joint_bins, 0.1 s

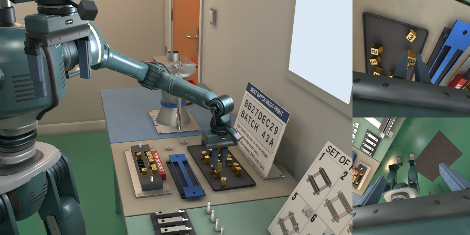R joints 151 41 -119 102 -45 97 -128, 370 -192 520, 0 0 -100, 0 -100 0, 110. L joints 30 58 -38 86 -118 84 -31, 442 421 72, 0 0 -100, -72 -69 0, 15. Torso joints 490. Base. Camera 887 -752 749, -42 82 -38, 89 46 0

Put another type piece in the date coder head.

128 128 128 128 128 128 128 255 122 136 130 138 132 126 130 0 128 128 128 128
